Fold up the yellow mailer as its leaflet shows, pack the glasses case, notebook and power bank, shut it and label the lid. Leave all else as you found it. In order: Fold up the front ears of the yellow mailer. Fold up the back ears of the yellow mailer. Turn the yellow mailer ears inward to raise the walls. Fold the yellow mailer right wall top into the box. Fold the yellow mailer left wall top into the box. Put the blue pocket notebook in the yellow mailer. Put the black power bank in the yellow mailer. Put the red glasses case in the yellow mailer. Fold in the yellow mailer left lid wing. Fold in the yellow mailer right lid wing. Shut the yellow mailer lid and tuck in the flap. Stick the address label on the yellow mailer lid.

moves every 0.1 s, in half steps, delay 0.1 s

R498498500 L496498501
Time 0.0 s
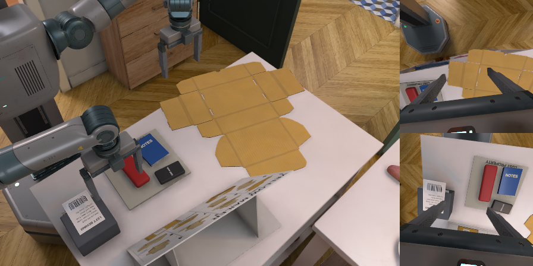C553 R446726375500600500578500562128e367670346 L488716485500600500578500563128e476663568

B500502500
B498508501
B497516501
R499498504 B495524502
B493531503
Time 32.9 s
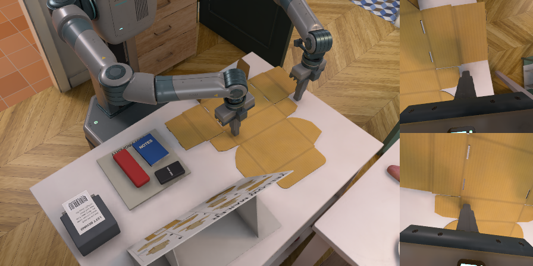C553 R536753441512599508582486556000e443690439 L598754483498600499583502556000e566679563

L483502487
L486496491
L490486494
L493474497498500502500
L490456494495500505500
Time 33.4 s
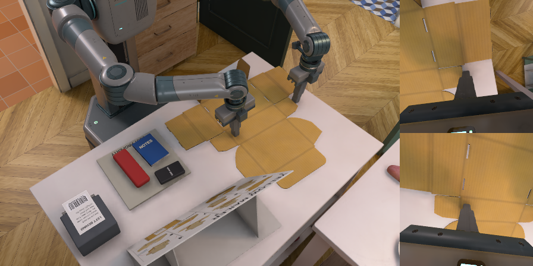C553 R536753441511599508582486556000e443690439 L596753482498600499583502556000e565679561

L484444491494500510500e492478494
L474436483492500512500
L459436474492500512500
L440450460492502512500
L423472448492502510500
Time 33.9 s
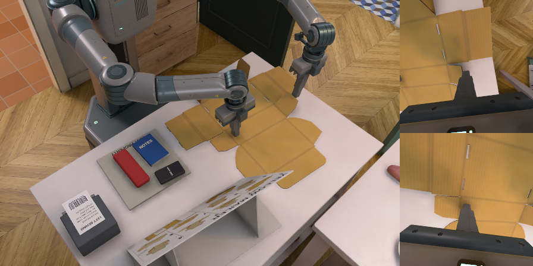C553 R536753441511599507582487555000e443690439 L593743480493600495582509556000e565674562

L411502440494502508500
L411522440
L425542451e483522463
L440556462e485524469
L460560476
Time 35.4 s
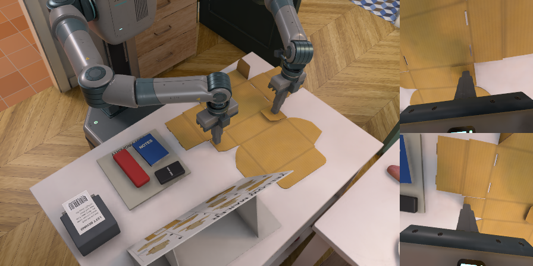C553 R517749428504600502583495556000e431685432 L574752467489599492582514555000e561678555

R477534489
R501524504
R513512511
R515502511
R512496510
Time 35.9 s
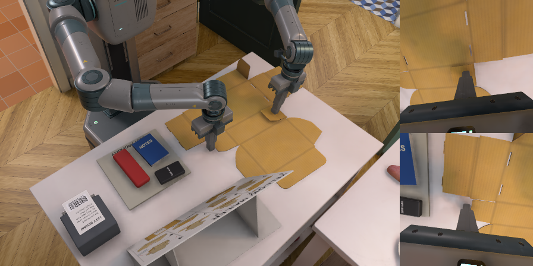C553 R514754426501600501583498556000e428687431 L574752467489599492582514555000e561678555

R508488506500500498500
R505474505501500496500
R510456508505500493500
R515442513506500490500
R525436521508500488500
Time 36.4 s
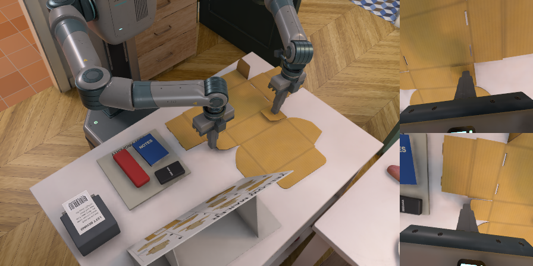C553 R515751427503600502583497556000e428686431 L574752467489599492582514555000e561678555

R537436529508500488500
R557450543508500488500e535484519
R576472555508500488500e551494527
R588502564e572506537
R590530564e580520544
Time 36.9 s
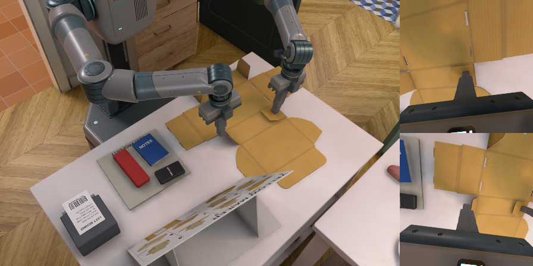C553 R524741433510599507582488555000e431682433 L574752467489599492582513555000e561678555

R573544553e568524540
R556554541
R537560527
R520554514
R508538506
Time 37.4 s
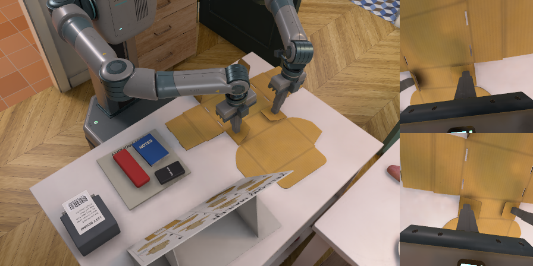C553 R537750442511599508582487555000e444686440 L574752467489599492582514555000e561678555

hold
hold
R498506500
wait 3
R498504500 L498502500
R495490497 L501490504
R488472494 L508472508
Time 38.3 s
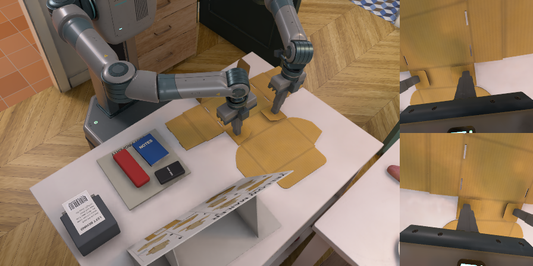C553 R538753442511599508582486555000e445688440 L574752467489599492582514555000e561678555

R474454483 L522454518
R458442477498500502500 L535442529502500498500
R443448466497500503500 L550448540503500495500
R436452463495498503500 L557454543
R444438478490500500500e454460478 L547444535503500495500
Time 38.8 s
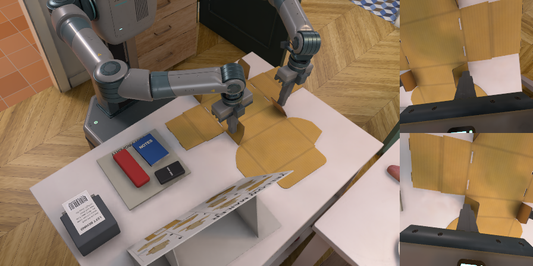C553 R531745438510599506582488555000e440685438 L580745471490599493582512555000e562675557

R454414504483500496500 L527428521501504496500
R458406540475502491500 L507412515500526490500e489454496
R454418568473502490540 L492408518498554484540e492446510
R446446590473502488540 L476418530497576478540e504444536
R444472605473502488540 L462434541496588474540e516450560
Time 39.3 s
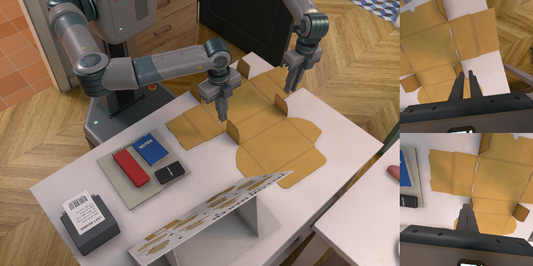C553 R522730442514599493582492556015e430674433 L584730475495600494591507542030e562668560

R441490612473502488515 L450454552494594473540e525456583
R442496616473500488500 L442468560494596473540
R440498618473500488500 L437478565496596472500
R440498618473500488500 L433482564496596472500
R440500616473502490500 L431484565496596474500
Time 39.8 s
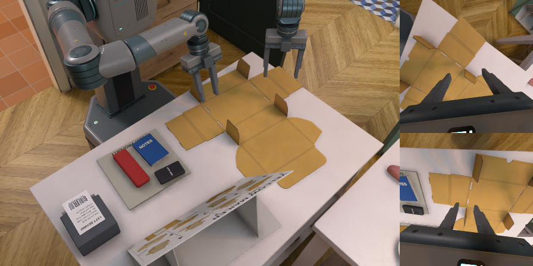C553 R512728463523594474582496557045e425667433 L575723485509599489597489480095e567659576

R440504614475502489500 L430484563496596474500e519492586
R438516608475502487500 L431484565496596474500e517494584
R440528600475502489500 L434484560496592474500e514496579
R454528570482500492500 L449488544498568482500e511500557
R472518539 L469492525498540490500
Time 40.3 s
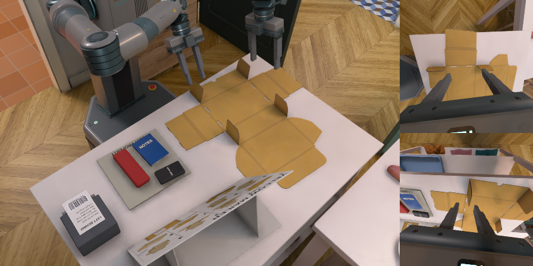C553 R501731485530585457583499556045e436662440 L562720497517596478563472427095e571657593

hold
hold
hold
hold
R498498502
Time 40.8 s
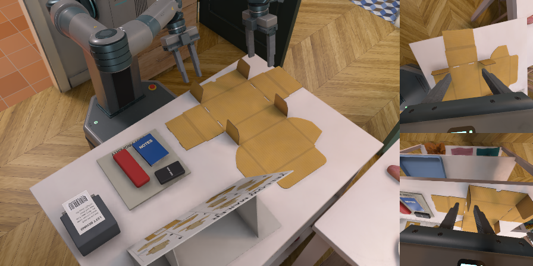C553 R498732488531584455583500556045e441661443 L560720499516595475553470421095e572657598

hold
R501508496
R508526488
R514544478
R519554473e500540490
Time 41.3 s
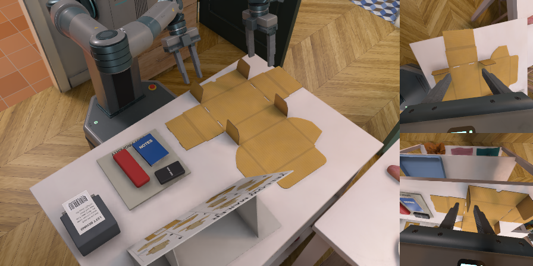C553 R499734487531584455583500556045e441662443 L560719499516595475553470421095e572657598

R517548476500502500475
hold
R505514495500500498500
hold
R498500500500500498480
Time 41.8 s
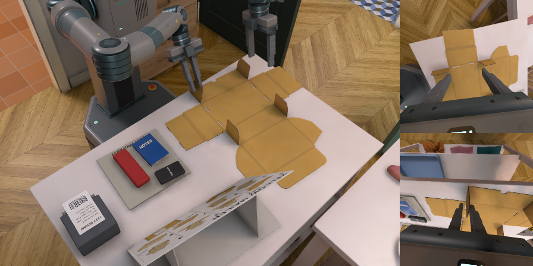C553 R502742483530584455583500556020e441668441 L560720499516595475553470421095e572657598

R498498500500500500500
hold
hold
R499496496508500506500
R506492488524500517500
R510490481541500528500
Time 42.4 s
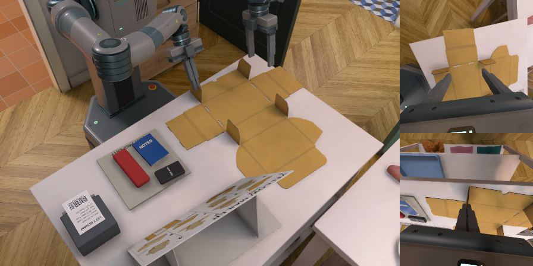C553 R502742483530584455583500556002e441668441 L560720499516595475553470421095e572657598

R513488477553500533500
R515490474555500537500
R517494474557500536500
R517498474558502538500
R517502474558502538500 L498498500
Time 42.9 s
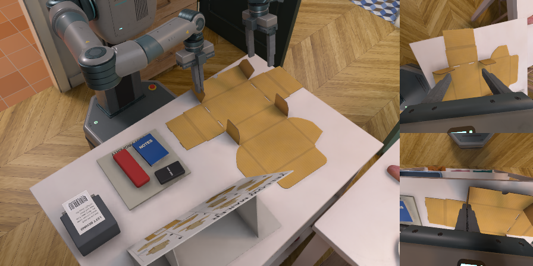C553 R505740479510598484583501557002e433672436 L560720499516595475553470421095e572657598

R517504474558500538500 L498510500
R517508474558500538500 L497532503
R514510478548500530500 L497548503
R508508488531500520500 L497552503
L497542503
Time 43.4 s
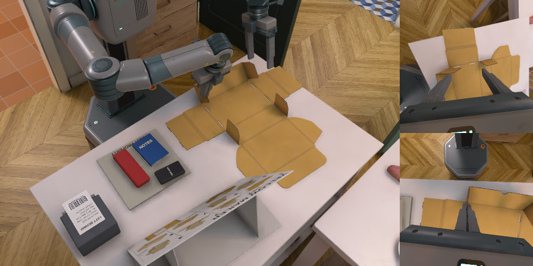C553 R508740474485596522583500556002e437682436 L560723499517595475553470421095e572659598

L497530503
R498504502500500500540 L496518501
R498504502500500500540
R498502500500500500532
hold
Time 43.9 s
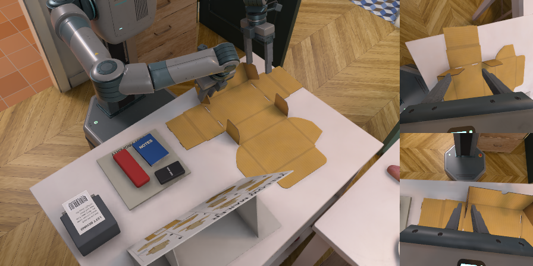C553 R509741473481594528583500556045e439684437 L559729500516596476553471421095e573662598

R512502479498500498500 L504510491
R533504447490500494500e515488511 L512512481
R557506415483500489500 L520514469e499508476
R571506396478500486500 L526518461e497508470
R577506386478500484500 L528520459
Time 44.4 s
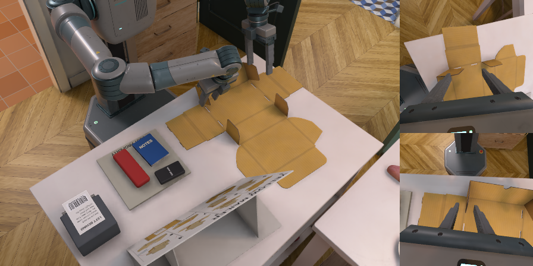C553 R513741467483595525583500556045e440683438 L560729498516596477553472420095e573662596

R578506384476500483500 L528524459
R580506382476500483500 L523524466
R578504382476500483500
R566504401478500486500
R543502435 L502514498
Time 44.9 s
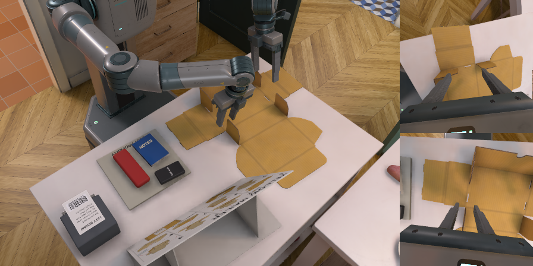C553 R528743445493599511583499556045e448681443 L565731491515596477553472420094e572663590

hold
hold
hold
hold
R498498500
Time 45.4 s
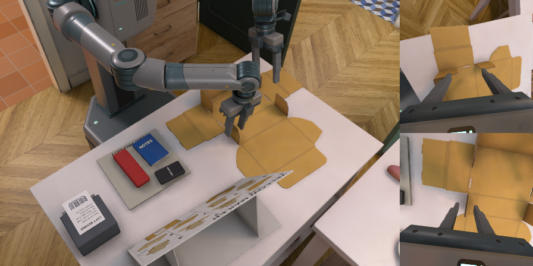C553 R534743437497600505583500556045e452681446 L566731490516596476553471421093e572663590

R500498498
R502498498
R503498497500500498475
R502498498
hold
hold
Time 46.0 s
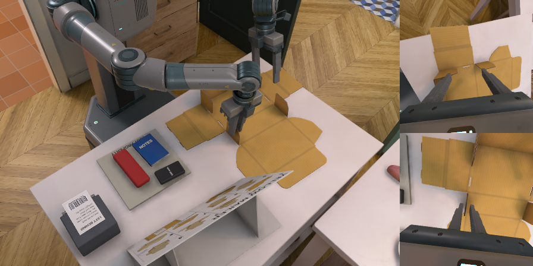C553 R534743436497600504583500556020e452681446 L566731490516596476554471421093e572663590

R498498500500500500480
hold
hold
hold
R497496503493500495500
R494490508480500486500e463482471
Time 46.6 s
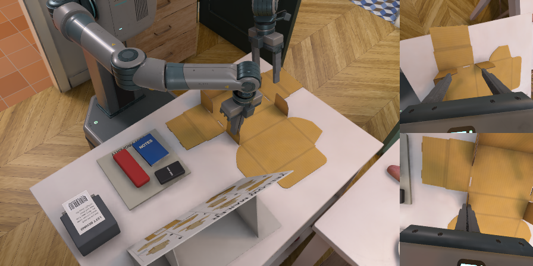C553 R534743436497600504583500556002e452681446 L566731490516596476553471421093e572663590

R489486513466500477500e439470456
R484482518456500469500
R481482523449500464500
R478484528444500459500
R476486530439498458500
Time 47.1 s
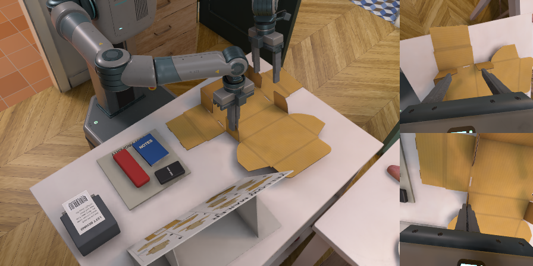C553 R532740439513597479583501556002e438674438 L566731491516596476554471421093e572663590

R474490532437498457500
R475494534439498456500e484490493
R475498534439498456500e505500503 L502516500507500505500
R475502534441498458500 L505522495519498512500
R482504529454498467500 L505526493527498519500
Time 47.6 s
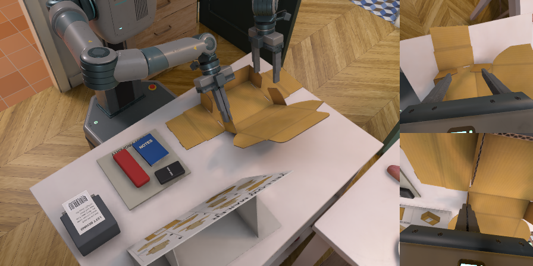C553 R528738445539571442583500556002e435672436 L566731491515596477554473420094e572663588

L503526493527500519500
L499522496522500516500
R497502505498500498540 L496516499515500511500
R498502502500500500540
R500502500500500500535 L498516502507500503500
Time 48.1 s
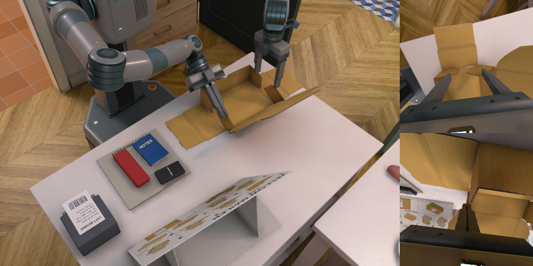C553 R526738448547556432583500556010e437674437 L566733489505600492556490418095e570664580

hold
R498498500
R486484520 L498518509
R469462544e507472511 L495518513507500503493
R459434544 L490520519507500505500
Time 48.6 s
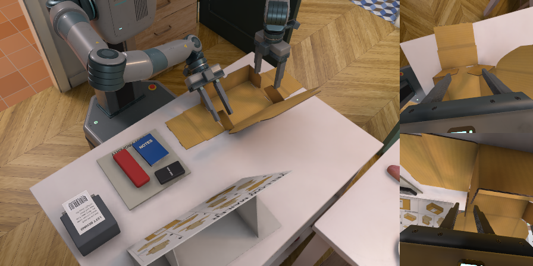C553 R526738448547556432583500556045e437674437 L566733489505600492556491418095e570665579

R456410524 L487524523510500506481
R442420490510500508500 L487526523512500508500
R420446463527500519460e388454458 L488528519514500507490
R398478447543500529460e357470446 L489530515512500508500
R386498440553500535472e342484445 L492530510509500504491
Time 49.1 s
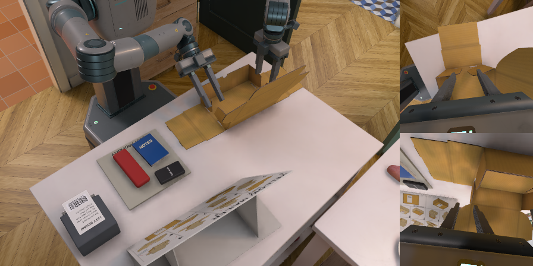C553 R516726451545560434583500556028e429664436 L565734492502600496556495417064e570665579

R380506441557498536500e340498452 L495532507
R380510441558498538500
R381516443558498538500
R385528446558500538500
R403556460558500538500
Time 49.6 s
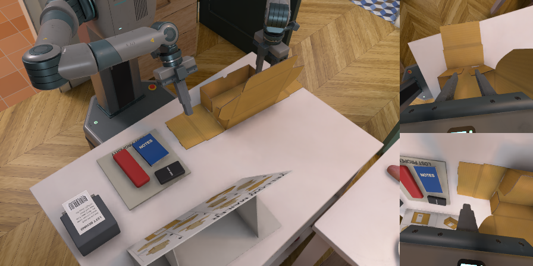C553 R493726439527588462582500557000e400663427 L564735492501600499556498417053e570666578

R427586477558500538500
R457612493550500532500e503566487
R478624501536500525500e520568489
R491602504522500516500e521554493
R497564505e516532496
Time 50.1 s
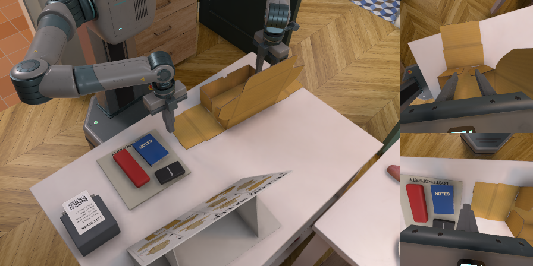C553 R479742434505600496582498557000e392674423 L564735492501600499556499417053e570666578

R498528502
hold
hold
hold
hold
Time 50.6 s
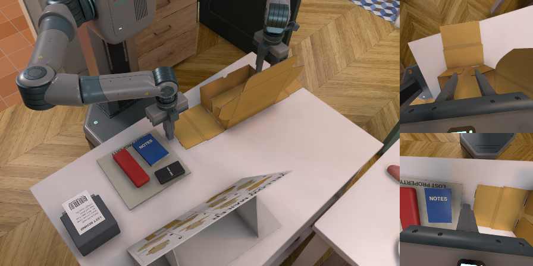C553 R479751435502600501583498556000e394678423 L564735492501600499556499417053e570666578

hold
hold
R502500502
R504500501
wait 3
R504512507
R507522513
R512524516
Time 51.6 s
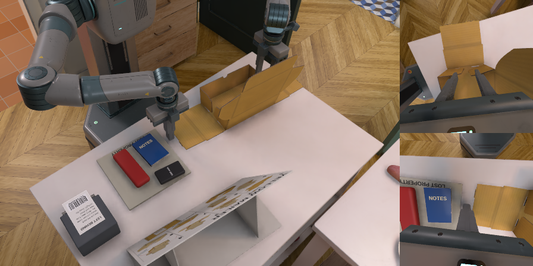C553 R479752435502600501583498556000e395679423 L564735492501600499556499417053e570666578

R516516517
R515506513
R512498510
R507486505502502498500
R507472505503500495500
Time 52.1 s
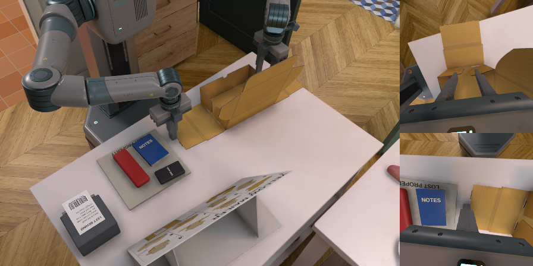C553 R481754437501600501583499556000e397680423 L564735492501600499556499417053e570666578

R510456508508500490500 L499526506
R515444511511500483500
R522434516519500473500
R529428520523500466500
R534426525528500459500
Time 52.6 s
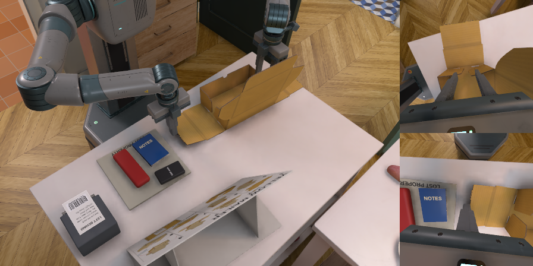C553 R482747438508600505582490556000e393678423 L564735492501600499556499417053e570666578

R539434528529500457500
R539464526531500454500e438536496
R536498525529500457500
R534524523523500466500
R536532525517500476500
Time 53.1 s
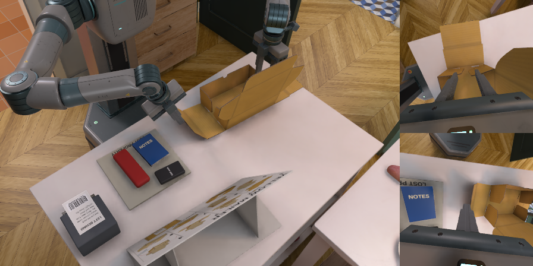C553 R489737442534591523575459551000e381683422 L564735492501600499556499417053e570666578

R544504531
R556480541503500497520
R570450546497500505500
R571434550492500510535
R576446555489500513500
